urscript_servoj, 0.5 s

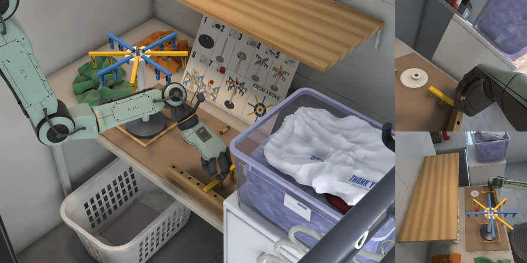R joints -2 4 85 -42 -76 76, 555 -115 110, 4 -10 -99, 36 -93 10, 19, tips 19 37 149, 30 75 150, 8 75 150, -13 48 80. Torso joints 840. Camera 22 -1264 1437, 28 68 -68, 91 -41 -3
servoj([-0.0364, 0.0640, 1.4852, -0.7257, -1.3274, 1.3335])
rq_move(213)
set_thumb([0.019, 0.037, 0.149])
set_index([0.030, 0.075, 0.150])
set_middle([0.008, 0.075, 0.150])
set_ring([-0.013, 0.048, 0.080])
set_torso([0.840])

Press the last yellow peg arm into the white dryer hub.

servoj([-0.0370, 0.0659, 1.4367, -0.7373, -1.2893, 1.3662])
rq_move(212)
set_ring([-0.014, 0.048, 0.079])
